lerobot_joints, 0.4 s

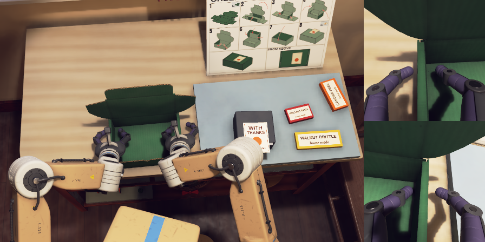R joints 133 -3 -125 111 -67 -22 -74, 526 -124 38, 74 -9 -67, 2 -99 15, 35, tips 0 -27 146, 0 25 146. L joints 129 1 -120 112 -68 -28 -71, 527 101 40, 76 -1 -65, -1 -100 0, 35, tips 0 26 146, 0 -25 146. Torso joints 274. Base. Camera 10 -65 1389, 37 -4 -93, -10 -99 1
{"right_j1.pos": 132.9, "right_j2.pos": -2.8, "right_j3.pos": -125.1, "right_j4.pos": 110.9, "right_j5.pos": -66.7, "right_j6.pos": -21.6, "right_j7.pos": -73.6, "right_grip.pos": 28, "right_thumb_x.pos": 0.0, "right_thumb_y.pos": -26.7, "right_thumb_z.pos": 145.9, "right_index_x.pos": 0.0, "right_index_y.pos": 25.4, "right_index_z.pos": 146.4, "left_j1.pos": 128.6, "left_j2.pos": 1.1, "left_j3.pos": -119.7, "left_j4.pos": 111.6, "left_j5.pos": -68.0, "left_j6.pos": -28.1, "left_j7.pos": -70.8, "left_grip.pos": 27, "left_thumb_x.pos": 0.0, "left_thumb_y.pos": 25.9, "left_thumb_z.pos": 146.3, "left_index_x.pos": 0.0, "left_index_y.pos": -25.3, "left_index_z.pos": 146.2, "t1.pos": 274.4, "forward.pos": 0.0, "left.pos": 0.0, "turn_left.pos": 0.0}

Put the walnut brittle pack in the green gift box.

{"right_j1.pos": 142.7, "right_j2.pos": 8.2, "right_j3.pos": -114.4, "right_j4.pos": 114.8, "right_j5.pos": -66.2, "right_j6.pos": -3.3, "right_j7.pos": -75.2, "right_grip.pos": 28, "right_thumb_x.pos": 0.0, "right_thumb_y.pos": -26.7, "right_thumb_z.pos": 146.0, "right_index_x.pos": 0.0, "right_index_y.pos": 25.8, "right_index_z.pos": 146.4, "left_j1.pos": 139.0, "left_j2.pos": 7.3, "left_j3.pos": -109.0, "left_j4.pos": 112.0, "left_j5.pos": -71.3, "left_j6.pos": -4.0, "left_j7.pos": -77.1, "left_grip.pos": 27, "left_thumb_x.pos": 0.0, "left_thumb_y.pos": 25.9, "left_thumb_z.pos": 146.4, "left_index_x.pos": 0.0, "left_index_y.pos": -25.7, "left_index_z.pos": 146.1, "t1.pos": 274.7, "forward.pos": 0.0, "left.pos": -0.1, "turn_left.pos": 0.0}
